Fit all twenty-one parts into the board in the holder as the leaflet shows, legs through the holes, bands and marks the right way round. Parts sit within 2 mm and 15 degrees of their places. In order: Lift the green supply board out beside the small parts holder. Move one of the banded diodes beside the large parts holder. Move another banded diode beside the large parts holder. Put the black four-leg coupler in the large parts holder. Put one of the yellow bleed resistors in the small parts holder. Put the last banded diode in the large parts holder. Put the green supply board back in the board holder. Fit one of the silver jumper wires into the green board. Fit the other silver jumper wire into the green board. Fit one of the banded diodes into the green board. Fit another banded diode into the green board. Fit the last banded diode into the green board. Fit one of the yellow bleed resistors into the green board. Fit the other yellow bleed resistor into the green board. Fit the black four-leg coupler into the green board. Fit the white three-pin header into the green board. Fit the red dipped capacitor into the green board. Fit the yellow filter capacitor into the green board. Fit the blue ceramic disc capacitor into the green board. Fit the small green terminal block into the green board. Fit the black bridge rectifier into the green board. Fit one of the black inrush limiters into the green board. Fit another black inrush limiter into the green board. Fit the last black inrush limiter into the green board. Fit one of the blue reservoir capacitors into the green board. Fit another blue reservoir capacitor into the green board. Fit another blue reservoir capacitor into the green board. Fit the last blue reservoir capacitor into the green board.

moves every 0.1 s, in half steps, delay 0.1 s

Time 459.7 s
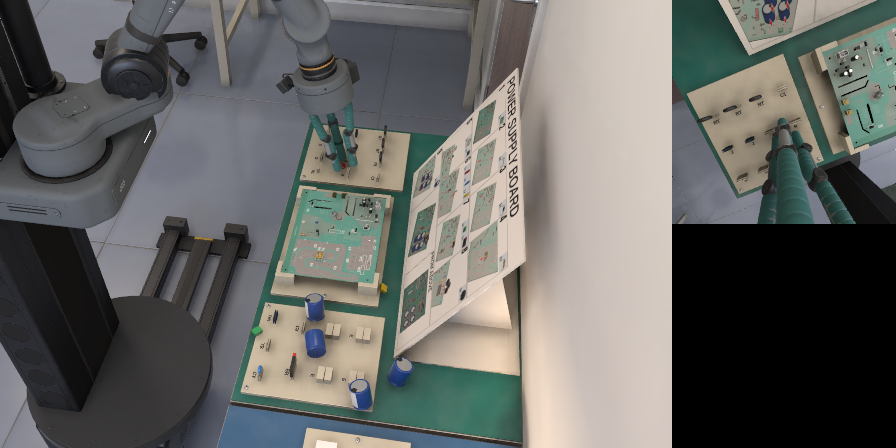C547 R503738513522597492520488403021e451619514

R502500502502496498500
R504502501502496498500
R502506500
R500508500
R498508500
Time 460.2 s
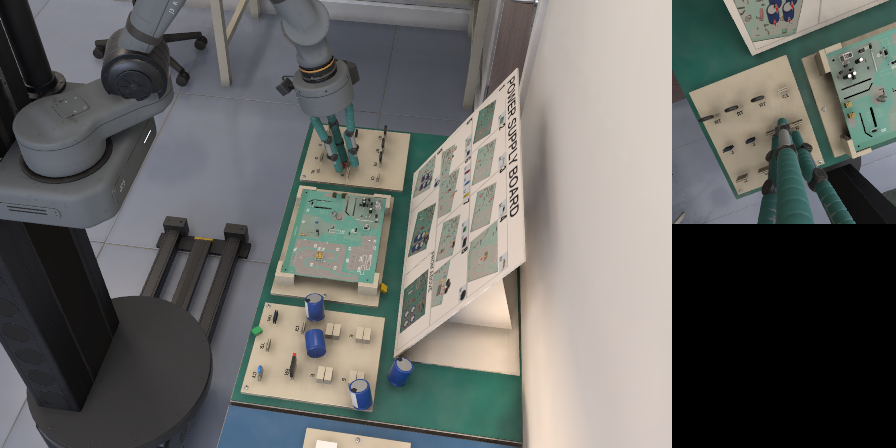C547 R504739513523597494522489403021e451619513

hold
R500500500
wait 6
R500502500
hold
hold
R500502500500500500492
hold
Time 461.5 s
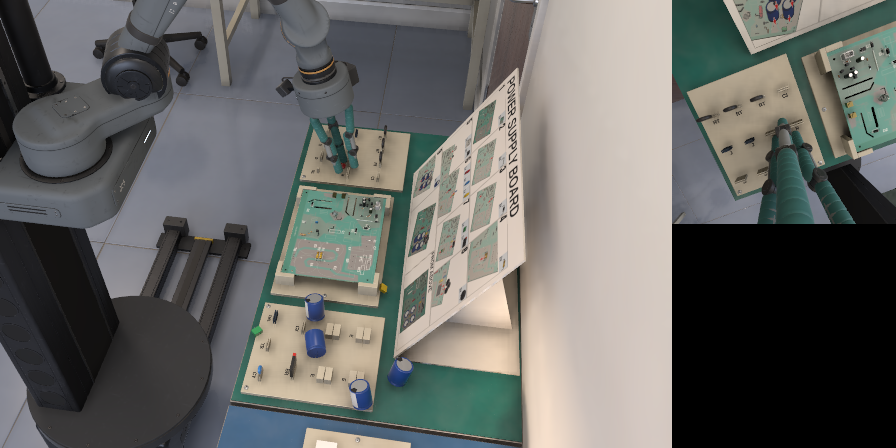C547 R504739513523597494522489403021e452620514

hold
hold
hold
R500500500500500500497
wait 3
R500498500
R500496500
R500494500
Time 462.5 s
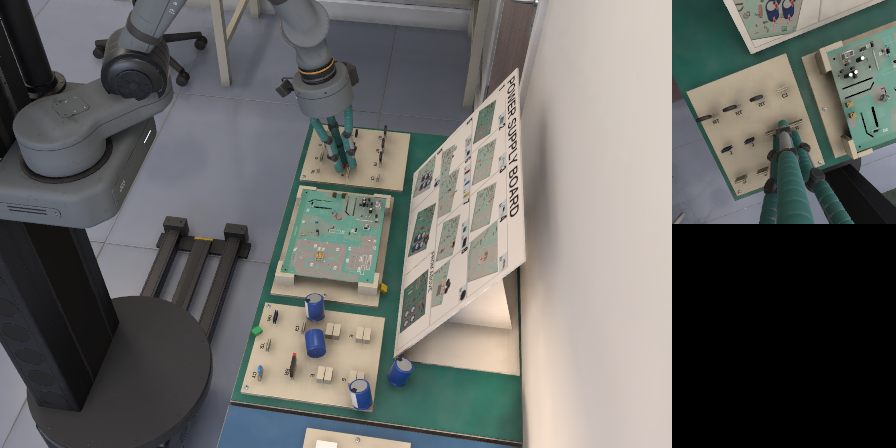C547 R504739513523597494522488403015e452620514

R502492500
R500490500
R500484500
R500476498500502500500
R497464492500506500500
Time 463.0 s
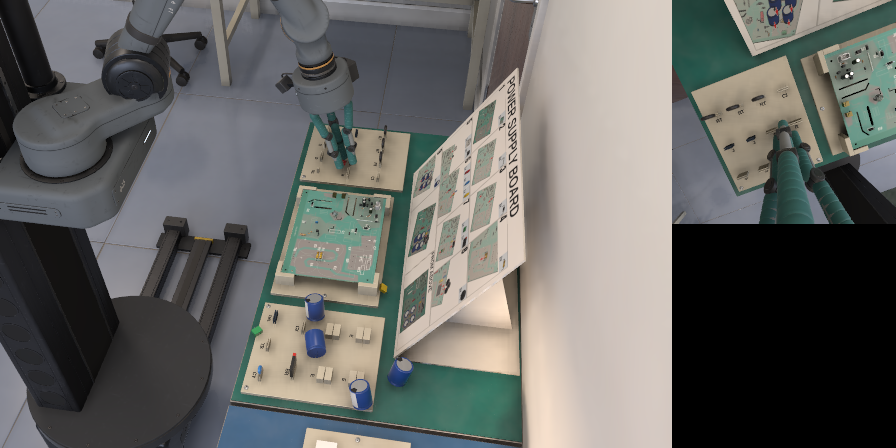C547 R504736513523597494522488403015e450618513

R493456481500510502500
R488462457500514502500
R481474434500518502500
R474486415500522502500
R471496407500522502500
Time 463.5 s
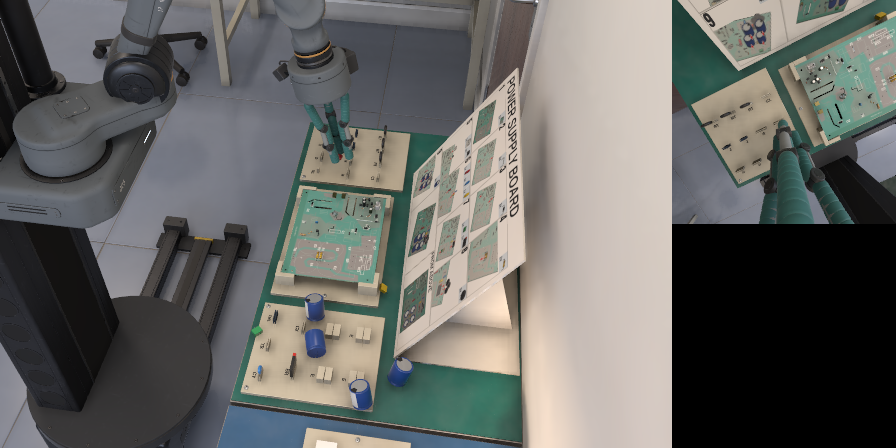C547 R501727504521597491512489401015e442614508

R471500403500522502500
R470500401500520502500
R470500401500520500500
R471500403498520500500
R469500403498520502500
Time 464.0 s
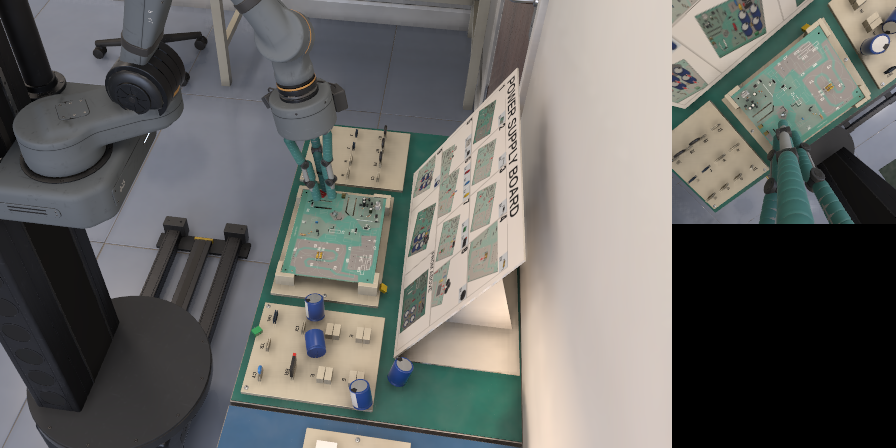C547 R494726477519598489491490401015e439612496

R469500403498520502500
R470500401498520500500
R471500403498518500500
R469500403498520500500
R471500403498520500500
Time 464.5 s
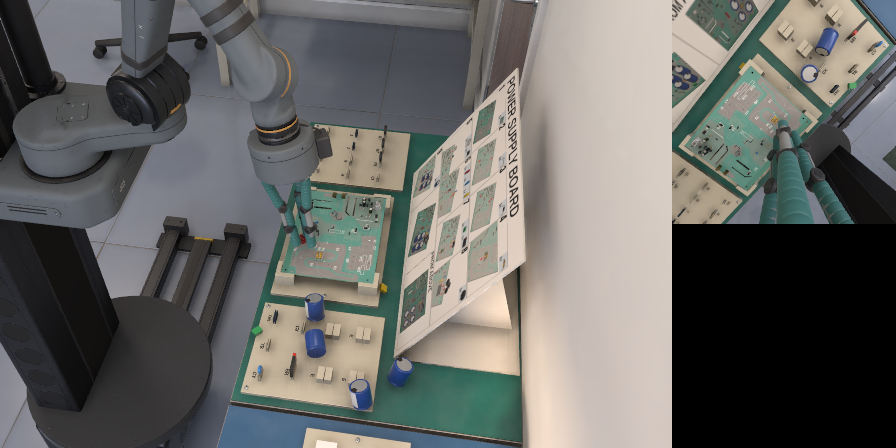C547 R486726450516598485473489404015e439612483

R471500403498520500500
R471500405498520500500
R474500413498518500500
R475500421498518498500
R478504428498518498500
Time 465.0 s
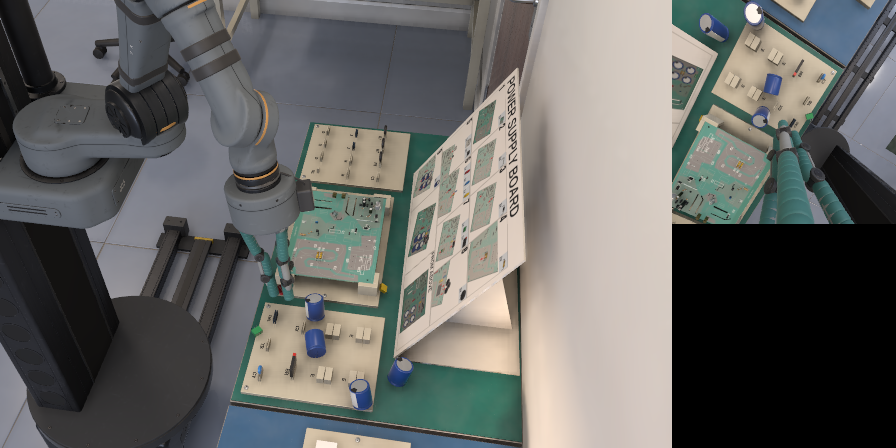C547 R479726424512598482456489411015e439613468

R481508438496516499500
R486518454496514501500
R489528467498514500500
R493532481498510498500
R497530490
